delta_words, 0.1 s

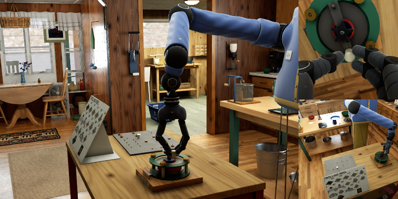R 84 410 1267, 2 100 -2, 100 -2 0, 13, tips 0 -19 177, 15 16 178, -15 17 178. Base. Camera 1396, 0 17 99, 100 3 0

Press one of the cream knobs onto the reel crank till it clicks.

R down 1 tipaway 0 open 11t500495500i500507500m500506500 B500500500
